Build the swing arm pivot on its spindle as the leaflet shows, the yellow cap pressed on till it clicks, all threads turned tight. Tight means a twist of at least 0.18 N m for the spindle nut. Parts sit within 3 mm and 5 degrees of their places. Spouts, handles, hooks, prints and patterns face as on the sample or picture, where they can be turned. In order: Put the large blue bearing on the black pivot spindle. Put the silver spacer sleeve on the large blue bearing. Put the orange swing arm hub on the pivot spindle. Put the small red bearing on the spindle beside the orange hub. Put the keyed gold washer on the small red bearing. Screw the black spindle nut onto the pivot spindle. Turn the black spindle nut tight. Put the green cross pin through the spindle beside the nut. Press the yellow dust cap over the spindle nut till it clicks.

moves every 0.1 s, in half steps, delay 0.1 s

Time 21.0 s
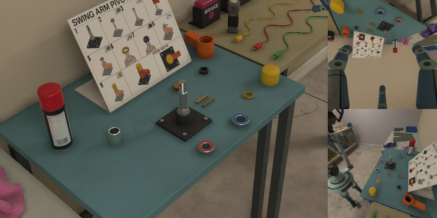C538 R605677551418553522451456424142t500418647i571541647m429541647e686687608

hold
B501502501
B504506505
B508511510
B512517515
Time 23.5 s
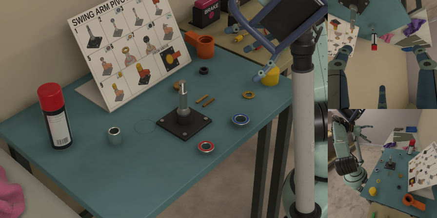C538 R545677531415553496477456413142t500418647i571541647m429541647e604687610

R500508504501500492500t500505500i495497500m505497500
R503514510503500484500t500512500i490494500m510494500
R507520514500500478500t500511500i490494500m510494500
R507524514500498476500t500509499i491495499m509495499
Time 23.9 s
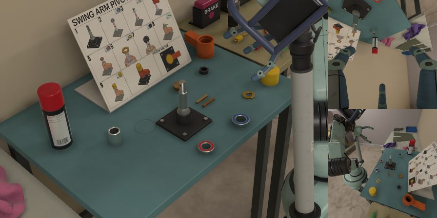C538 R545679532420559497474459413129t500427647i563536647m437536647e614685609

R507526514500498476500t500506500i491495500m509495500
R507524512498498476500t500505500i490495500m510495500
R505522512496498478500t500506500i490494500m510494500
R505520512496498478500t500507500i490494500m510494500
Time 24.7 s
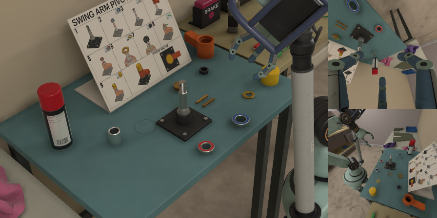C538 R547692539448585490462467414080t500447647i540523647m460523647e663667549

R504536520491496465500t500509500
R502544526487494457500t500503500i491495499m509495499
R502550528483494455500t500501500i499500500m501500500
R504554530482494453500t500502500
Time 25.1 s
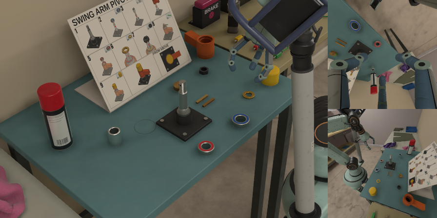C538 R548700543471594482457470415069t500454647i535520646m465520646e653659533

R509570537493494462500
R514590549504496478500
R518602553513500491500i501500500m499500500
R518604553522502496500
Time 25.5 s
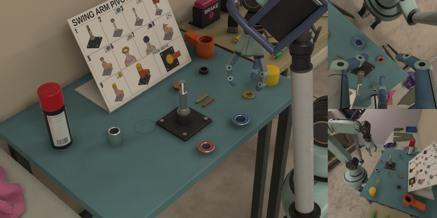C538 R551717552493597478454477414071t500456647i537522647m463522647e635653528

R516602553528500502500
R516598551531500506500
R515580539531502510500
R510556527527502516500
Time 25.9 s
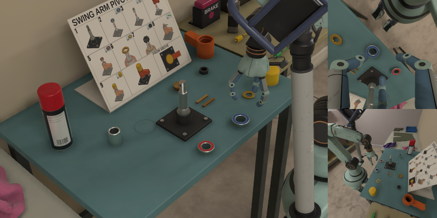C538 R555741564491600499453495412071t500456647i538522647m462522647e635653525

R507538517523500518500
R505524512517500515500
R502512506511500509500
R500506504
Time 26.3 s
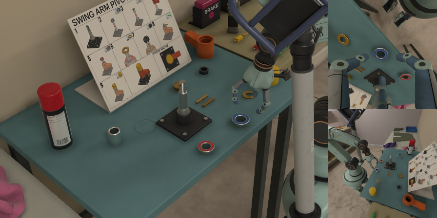C538 R556747568482598511453501412071t500456647i538522647m462522647e640655522

hold
hold
R496508500498500496500
R490520503495500492500
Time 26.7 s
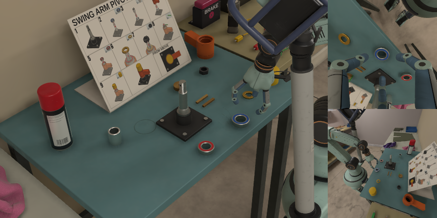C538 R556747568481597512453501412071t500456647i538522647m462522647e641655522

R483530507493500486500
R481536510491500483500
R481540510489500483500
R483538507491500485500
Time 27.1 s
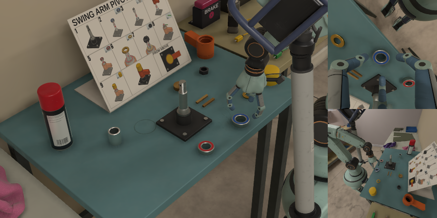C538 R553754569492600506453501412071t500456647i538522647m462522647e629651529

R486530507493500488500
R490522505495500492500
R496512502498502496500
R498504500
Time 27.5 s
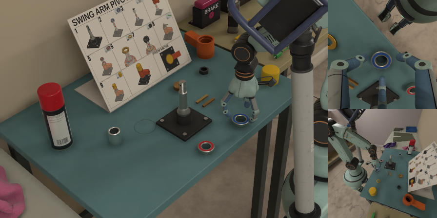C538 R550761570500600500453500412071t500456647i538522647m462522647e616649536

R500500500500500500500
hold
hold
R500504500
R502508500
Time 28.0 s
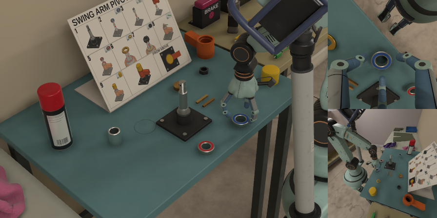C538 R550761571500600500453500412071t500456647i538522647m462522647e615649536

R502510500
R502510502
R502510502
R500510500
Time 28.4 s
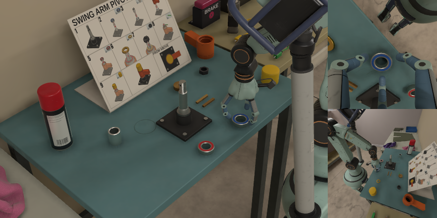C538 R550763571500600500453500412071t500456647i538522647m462522647e614649537

R500510500
R500510500
R500510500
R500510500
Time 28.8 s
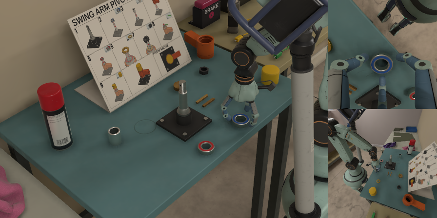C538 R551765571500600500453500412071t500456647i538522647m462522647e612649538

R500510500
R500510498
R500510498
R500510500
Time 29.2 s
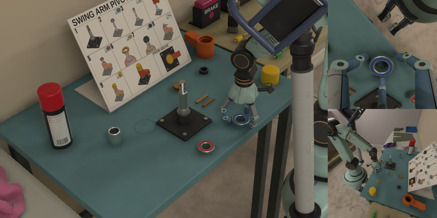C538 R551767571500600500453500412071t500456647i538522647m462522647e611649539

R500510502
R500510500
R500500500
hold
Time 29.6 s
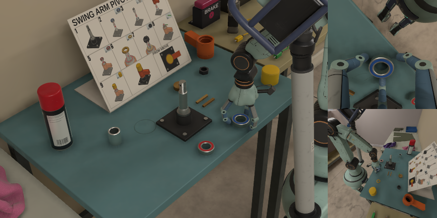C538 R550769571500600500453500412071t500456647i538522646m462522646e610649539

hold
hold
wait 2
R500496500t500505500i495498500m505498500
R500492500
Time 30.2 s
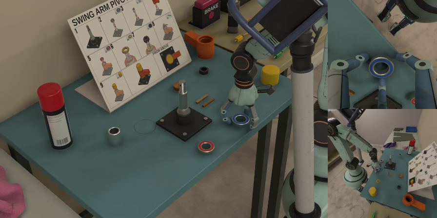C538 R550768571500600500453500412071t500456647i538522647m462522647e610649539

Rt500505500i495498500m505498500
Rt500505500i496497500m504497500
Rt500506500i496497500m504497500
Rt500506500i496497500m505497500
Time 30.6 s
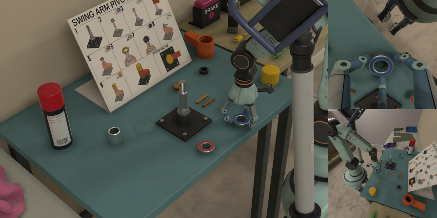C538 R550768571500600500453500412059t500463647i532519647m467519647e610649539

Rt500500499i495497500m500499500
Ri495497500
Rt500506499i496498499m506496499
Rt500515497i488493496m516491495
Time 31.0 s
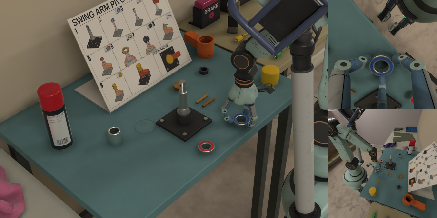C538 R550768571500600500453500412055t500463646i528516647m467519647e610649539

R500498500t500522494i480488491m525486490
R500486500t500522492i476486488m527484488
R498470500m526483488
R490452501
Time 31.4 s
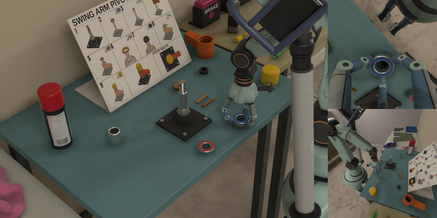C538 R550765571500600500453500412051t500467647i527516646m469520647e611649538

R478438502m526482488
R462424503
R444414502
R434408503
